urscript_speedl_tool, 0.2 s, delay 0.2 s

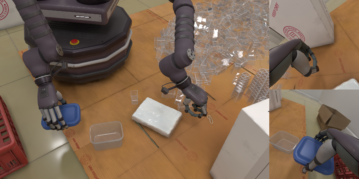R -281 723 581, 27 96 -4, 16 -8 -98, 106, tips 15 -21 139, 21 100 141, 4 101 141, -13 101 137, -28 102 121. L 252 761 605, 14 98 -10, -80 18 57, 0, tips 17 -34 122, 18 -46 123, 6 -35 79, -9 -32 69, -22 -32 62. Camera 895, 0 70 71, 100 0 0

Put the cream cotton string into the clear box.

speedl(in_tool([0.000, 0.000, 0.000, 0.00, 0.00, 0.00]), a=5) # right
rq_move(51) # right
set_thumb([0.000, 0.000, 0.000]) # right
set_index([0.000, 0.000, 0.000]) # right
set_middle([0.000, 0.000, 0.000]) # right
set_ring([0.000, 0.000, 0.000]) # right
set_little([0.000, 0.000, 0.000]) # right
speedl(in_tool([-0.048, -0.007, 0.028, -0.06, -0.05, -0.34]), a=5) # left
rq_move(255) # left
set_thumb([0.000, 0.035, 0.008]) # left
set_index([-0.002, -0.038, 0.007]) # left
set_middle([0.005, -0.001, -0.004]) # left
set_ring([0.000, 0.000, 0.000]) # left
set_little([0.000, -0.005, 0.002]) # left
